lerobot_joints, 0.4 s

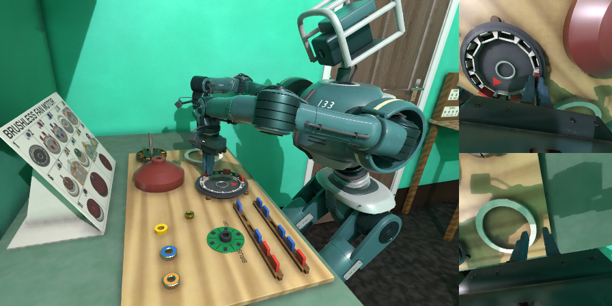R joints 98 74 -91 116 -85 95 -138, 387 -336 78, -1 1 -100, -1 -100 -1, 28. L joints 103 -2 -103 83 -75 79 -68, 416 -88 47, 0 0 -100, 50 -86 0, 6. Torso joints 267. Base. Camera 611 671 431, -31 -87 -38, -95 31 5
{"right_j1.pos": 97.8, "right_j2.pos": 74.3, "right_j3.pos": -90.5, "right_j4.pos": 115.9, "right_j5.pos": -84.6, "right_j6.pos": 95.3, "right_j7.pos": -137.7, "right_grip.pos": 26, "left_j1.pos": 103.0, "left_j2.pos": -1.7, "left_j3.pos": -102.7, "left_j4.pos": 82.7, "left_j5.pos": -75.4, "left_j6.pos": 79.2, "left_j7.pos": -68.3, "left_grip.pos": 5, "t1.pos": 267.5, "forward.pos": 0.0, "left.pos": 0.0, "turn_left.pos": 0.0}

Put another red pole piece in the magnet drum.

{"right_j1.pos": 97.8, "right_j2.pos": 74.3, "right_j3.pos": -90.5, "right_j4.pos": 115.9, "right_j5.pos": -84.6, "right_j6.pos": 95.3, "right_j7.pos": -137.7, "right_grip.pos": 26, "left_j1.pos": 102.8, "left_j2.pos": -1.6, "left_j3.pos": -102.8, "left_j4.pos": 83.0, "left_j5.pos": -75.6, "left_j6.pos": 78.8, "left_j7.pos": -68.6, "left_grip.pos": 19, "t1.pos": 267.4, "forward.pos": -0.1, "left.pos": 0.0, "turn_left.pos": 0.0}
